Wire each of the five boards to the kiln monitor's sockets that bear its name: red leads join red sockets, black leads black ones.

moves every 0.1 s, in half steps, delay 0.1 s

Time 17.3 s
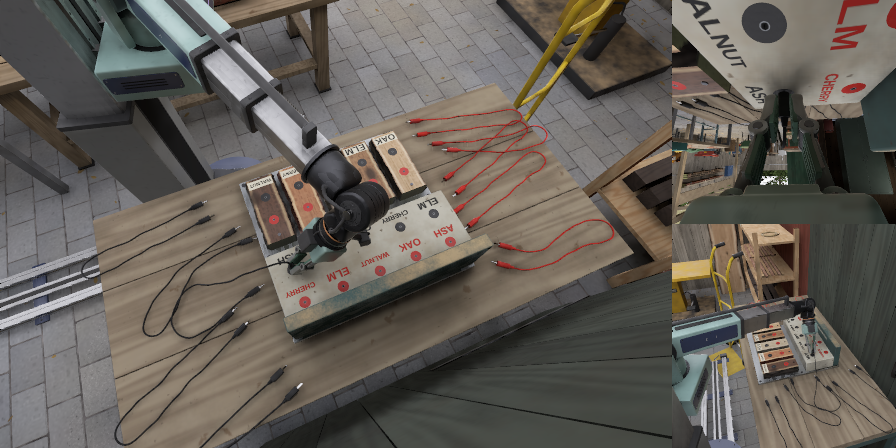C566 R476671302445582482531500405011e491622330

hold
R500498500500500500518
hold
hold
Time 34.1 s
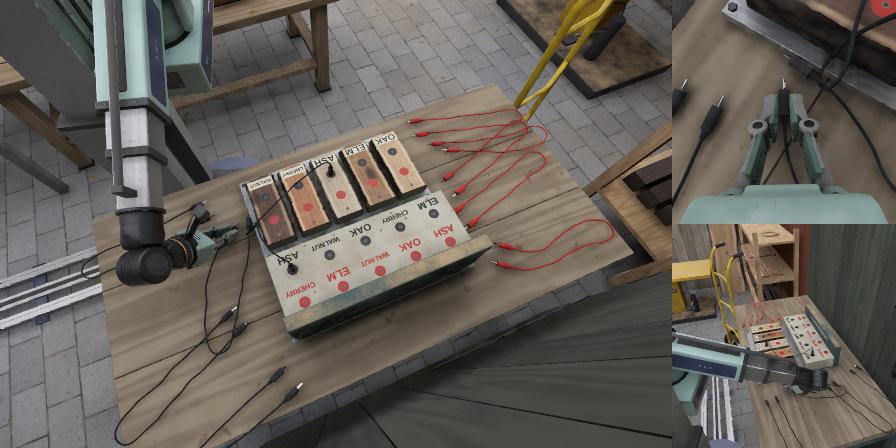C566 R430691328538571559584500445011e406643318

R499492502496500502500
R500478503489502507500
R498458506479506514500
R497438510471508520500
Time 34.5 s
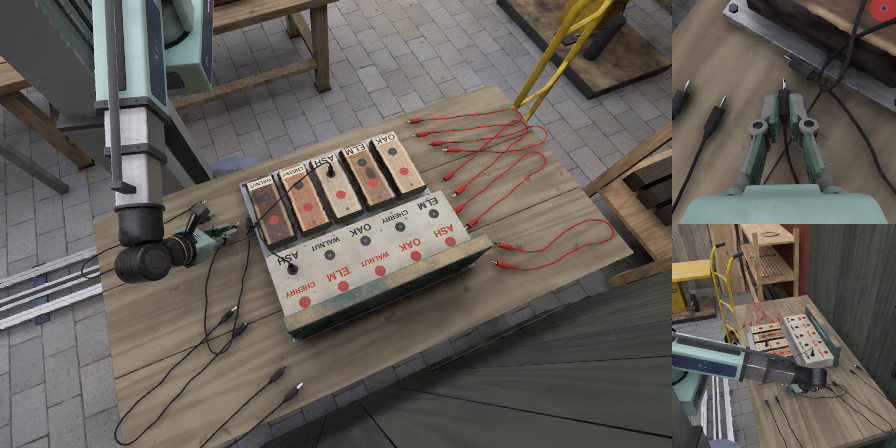C566 R430689328537573557583500445011e406642319

R497424516464510525500
R499414517461510530500
R503410515459510531500
R508408512459510531500
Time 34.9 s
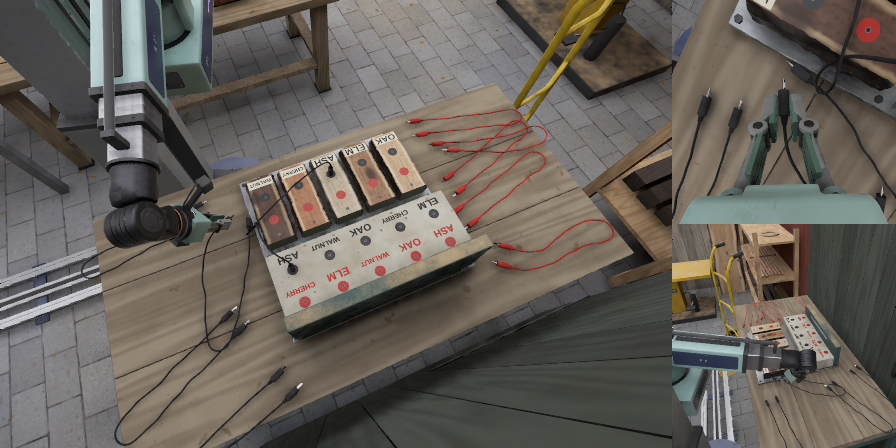C566 R430679330530586542581500441011e409626331

R517406508459510531500
R526406503461510533500
R537404496461510533500
R547404489461510533500
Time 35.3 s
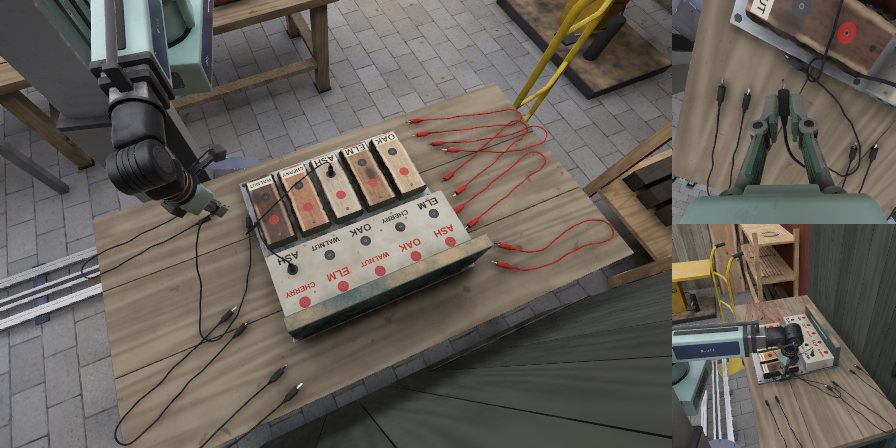C566 R433662332513598517577501436011e417608345

R558404482461510533500
R570404477462510534500
R578406473464510535500
R585410471464510535500
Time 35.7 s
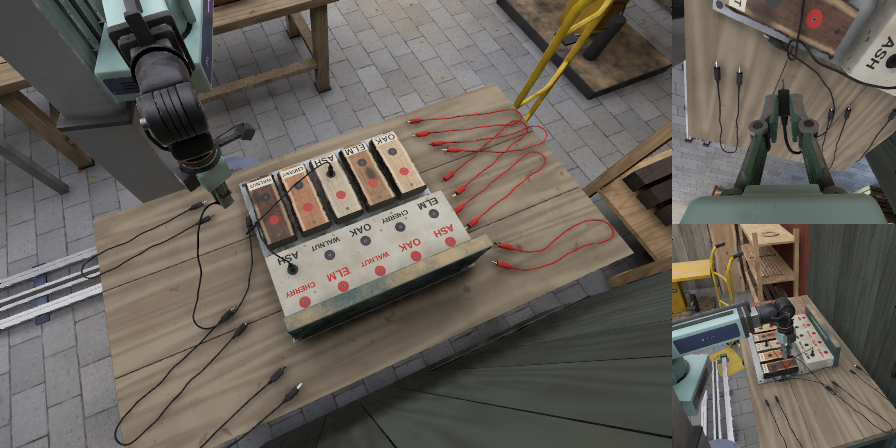C566 R442647329495600495573500432011e431594354

R590418475464510535500
R590426480463512537500
R585440494464512538500
R574456513466512539500
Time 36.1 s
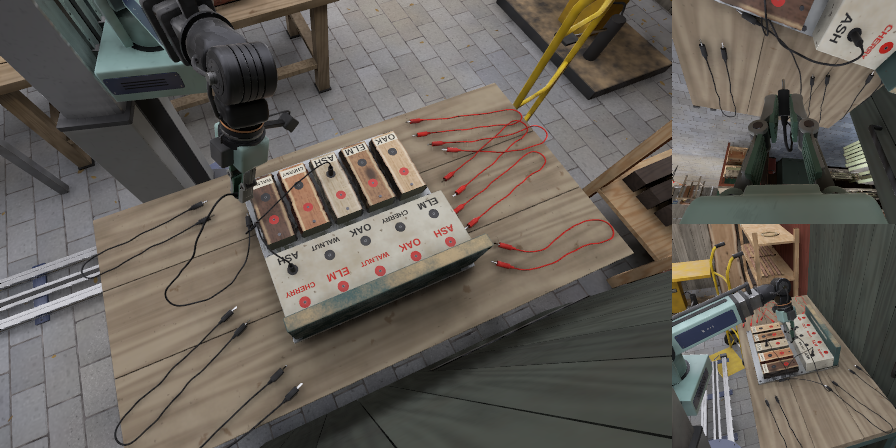C566 R454635326477595478570500428011e452585358

R553486540467510538500
R523520570468510536500
R497554590473508530500
R476582596480508525500
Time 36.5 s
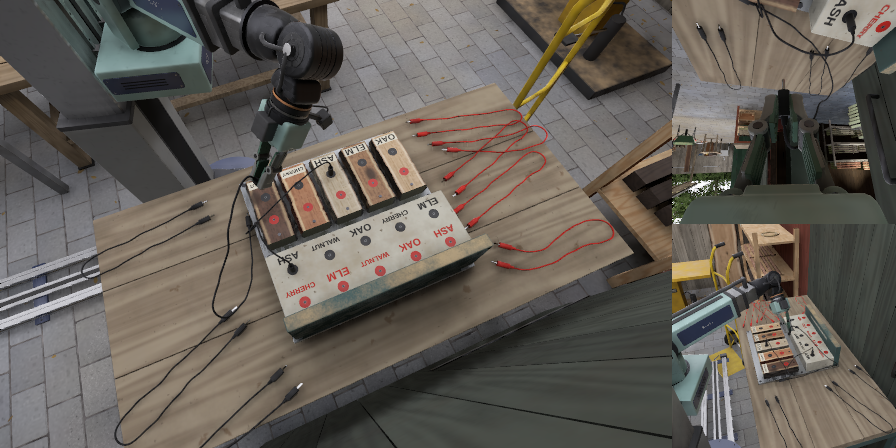C566 R464631330457582463565500424011e470588368

R467602589486506517500
R464618574490504512500
R470630556494504508500
R477640538
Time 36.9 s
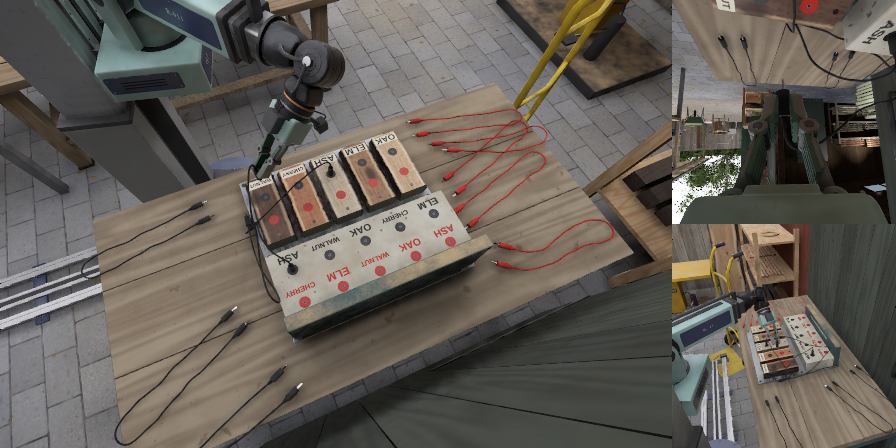C566 R459646345446572457562500422011e469605384

R487630523
R493606512
R498572506
hold
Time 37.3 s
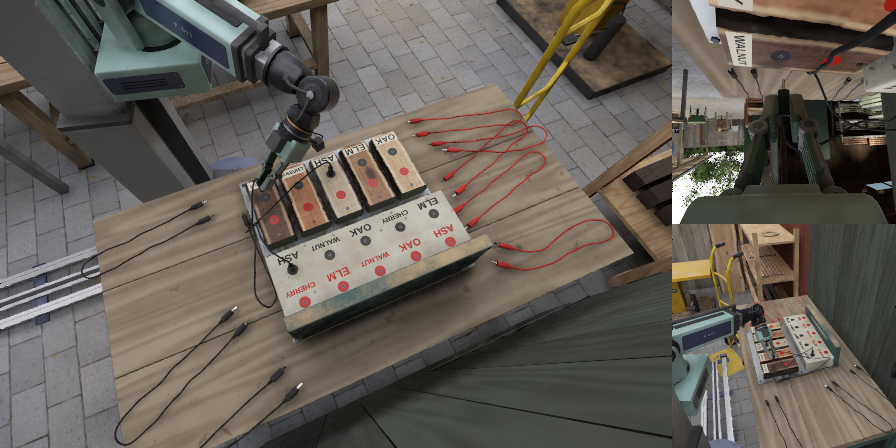C566 R456668350444570456561500421011e467622388

hold
hold
hold
hold
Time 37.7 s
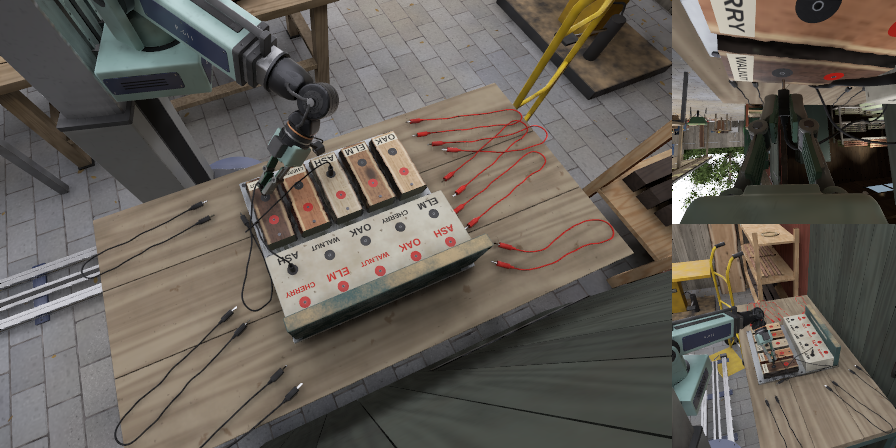C566 R456671350444571456561500421011e467626388

R500500500
hold
hold
hold
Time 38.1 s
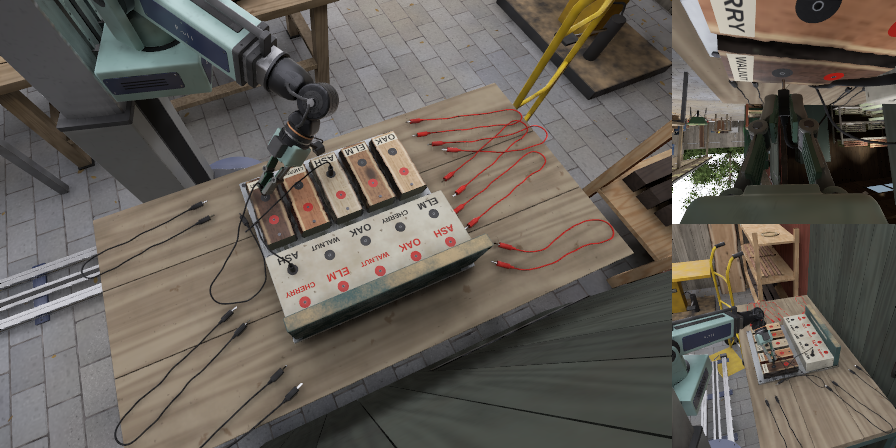C566 R456671350444571456561500421011e467626388

hold
hold
hold
hold
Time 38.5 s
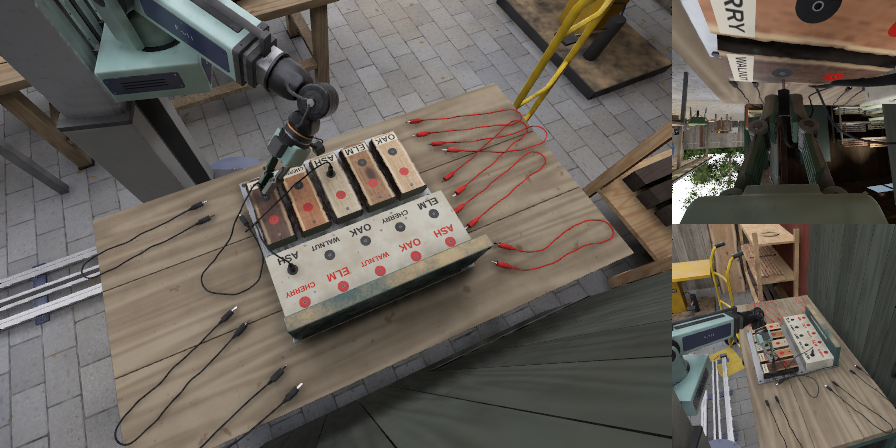C566 R456671350444571456561500421011e467626388

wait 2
R500504500
R500510500
R500520500
R500528500
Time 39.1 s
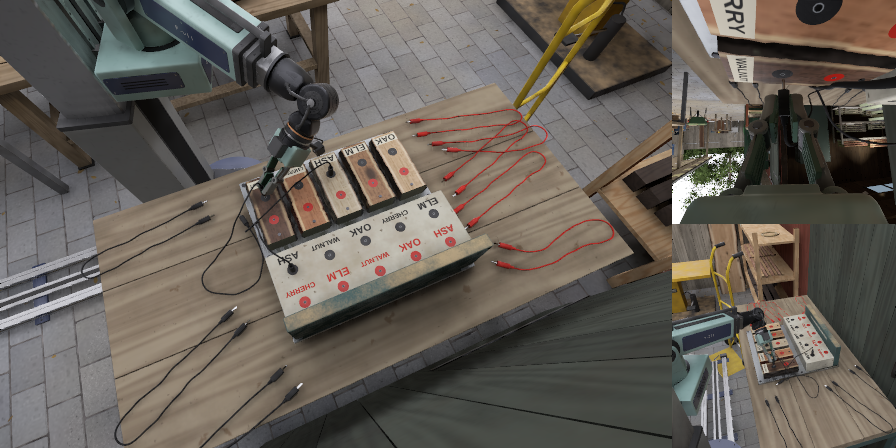C566 R456672350444571456561500421011e467626388

R500534500
R501538498
R501532498
R501524498
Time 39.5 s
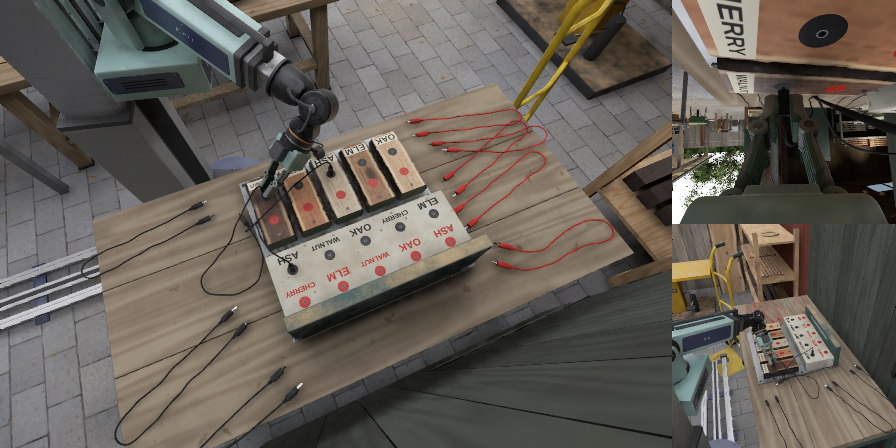C566 R456676350444570456561500421011e468630388

R501508498
R501500498
R501498498
hold
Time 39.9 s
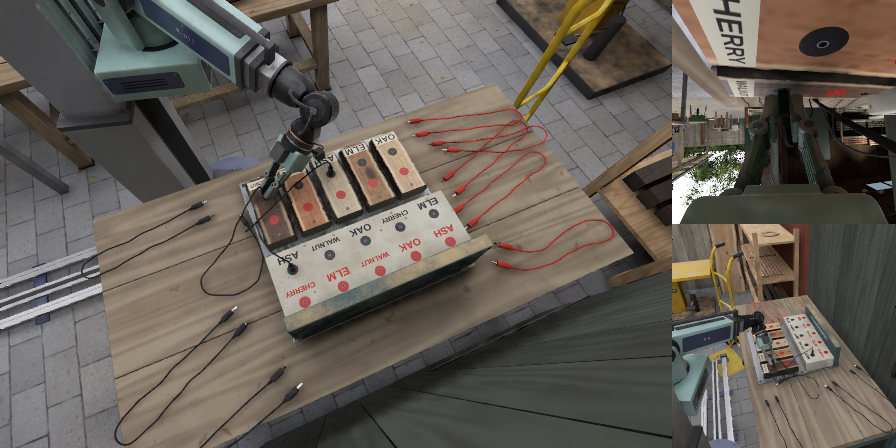C566 R456677350443569456561500421011e468630388

hold
hold
R501498498500500500518
hold
